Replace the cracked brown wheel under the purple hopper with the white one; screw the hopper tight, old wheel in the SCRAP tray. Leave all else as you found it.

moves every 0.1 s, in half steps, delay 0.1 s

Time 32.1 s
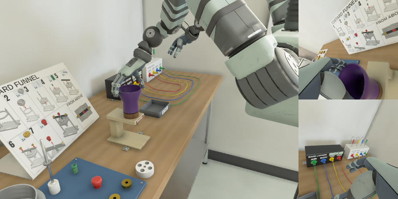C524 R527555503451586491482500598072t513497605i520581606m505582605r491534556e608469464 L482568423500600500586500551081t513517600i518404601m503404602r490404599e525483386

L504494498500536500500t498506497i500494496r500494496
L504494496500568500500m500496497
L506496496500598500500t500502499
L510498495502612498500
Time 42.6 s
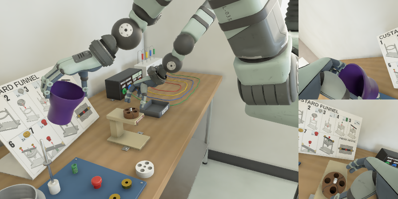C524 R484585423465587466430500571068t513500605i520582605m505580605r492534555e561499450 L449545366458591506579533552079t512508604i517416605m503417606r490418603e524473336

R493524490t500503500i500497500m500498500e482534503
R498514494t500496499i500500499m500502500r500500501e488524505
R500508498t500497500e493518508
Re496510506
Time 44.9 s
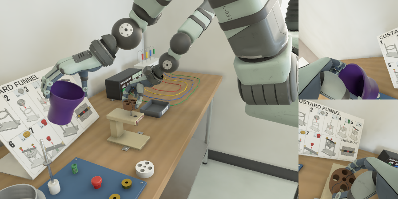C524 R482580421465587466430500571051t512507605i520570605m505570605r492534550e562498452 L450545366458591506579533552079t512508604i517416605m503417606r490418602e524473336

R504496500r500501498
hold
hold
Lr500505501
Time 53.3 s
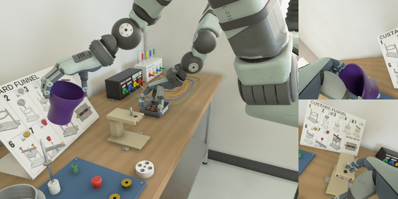C524 R500583404469588464425501566073t512497605i520582605m505582605r492534555e562496444 L450545366458591506579533552079t512508604i517416605m503417606r490418603e524473336

R498578438498480502500e448602507
R500578440498480502500e456608509
R501570444498482504500e468604508
R501552458498488504500e480584507
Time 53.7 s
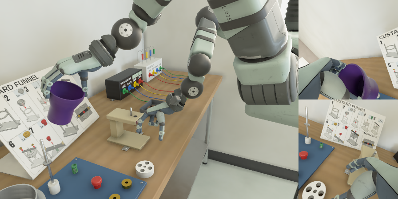C524 R500600390473587459416500554073t512497605i520582605m505582605r492534555e552518446 L449545366458591506579533552079t511508604i517416605m503417606r490418602e524473336

R502536472498492502500e490558507
R501518486e496532504
hold
hold
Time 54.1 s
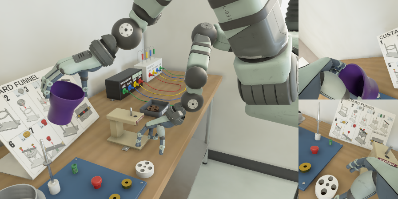C524 R499605386474587457414500551073t512497605i520582605m505582605r492534555e551527446 L450545366458591506579533552079t511508604i517416605m503417606r490418602e524473336

hold
hold
R504498502
hold
R504498502
Lt500477503m501509500r500505501
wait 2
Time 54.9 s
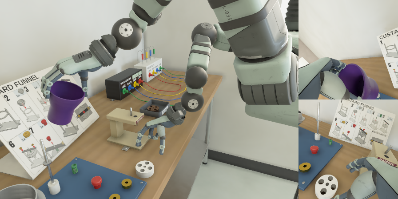C524 R500605387474587457414500551073t512497605i520582605m505582605r492534555e551526446 L450545366458591506579533552079t512508604i517416605m503417606r490418603e524473336

R502506496t500503500i500497500m500497500
R497514490t500505501e498524496
R495524484t500501500i500499500m500499500e496546498
R493534480500498498500t500503500i500498500m500498500e496554496
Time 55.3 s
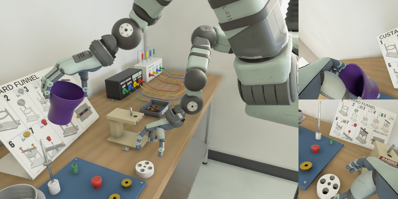C524 R499608384474587457414500551067t512500605i520579605m505580605r492534555e550532446 L450545366458591506579533552079t512508604i517416605m503417606r489418603e524473336

R491538477t500510500i500495500m500494500r500500498e500562494
R491536477t500499500i500499500m500499500r500500501e504568494
R493530484i500502500r500500501e506554494
R497524490t500495499m500503500r500500501e504538498
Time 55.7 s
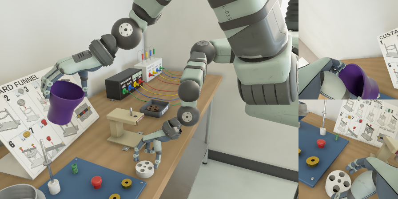C524 R496616380475587457414501551064t512501605i520578605m505578605r492534556e551545445 L449545366458591506579533552079t512508604i517416605m503417606r489418603e524473336

R500512494e504524498
R502504498e504514498
R502500500
hold
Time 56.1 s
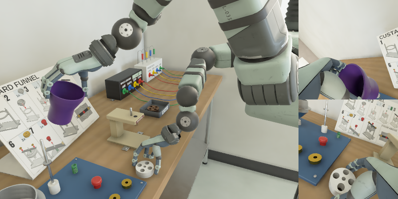C524 R496618379475587457414501551067t512500604i520579605m505579605r492534556e551548444 L450545366458591506579533552079t512508604i517416605m503417606r489418603e524473336

hold
R502498500502500500500t500503500i500498500m500498500
Rt500507500i500495500m500495500
Ri500492500m500491500
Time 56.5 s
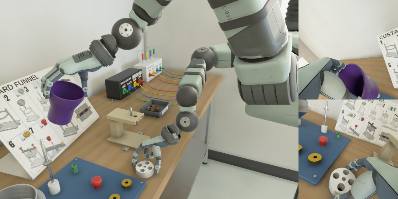C524 R496618379475587458414500551064t513501604i520578605m505578605r492534556e551548444 L449545366458591506579533552079t512508604i517416605m503417606r489418603e524473336

Rt500506500i500495500m500495500
Rt500506500i500495500m500495500
Rt500504500i500498500m500499500
Rt501512500i500495500m500495499r500500498
Rt501520499i499491500m500491499
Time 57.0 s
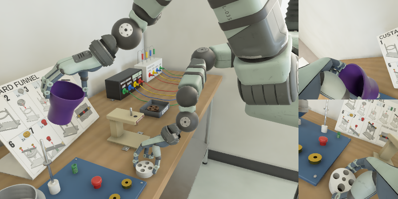C524 R496618379475587458414500551053t512507604i520572605m505572605r492534555e551548444 L449545366458591506579533552079t512508604i517416605m503417606r489418603e524473336

Rt501521498i499489500m500490499r500500497
R504492500t501521497i499488499m500489498
R504484500r500500498e502510508
R502474502r500500498e503512514
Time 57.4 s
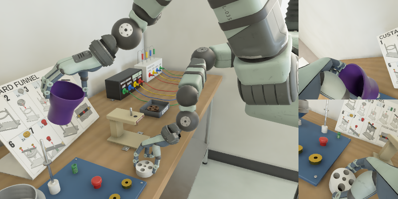C524 R496617378475587457414500550051t513508605i520572605m505571605r492534552e551548444 L449545366458591506579533552079t512508604i517416605m503417606r489418603e524473336

R502468502r500500498e503512514
R502468500e504512506
R504476500r500500498e502510506
hold
